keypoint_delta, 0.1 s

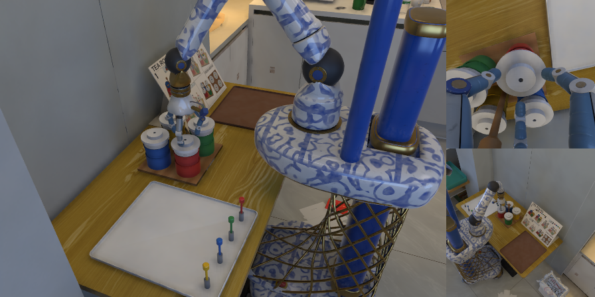R -135 664 967, -1 100 1, -93 0 -38, 69, tips 0 -41 147, 37 22 147, -37 21 147. Base. Camera 1558, -1 60 80, 100 1 0

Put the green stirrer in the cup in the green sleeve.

R499493500494500497507500502t500502499i497497499m503498499
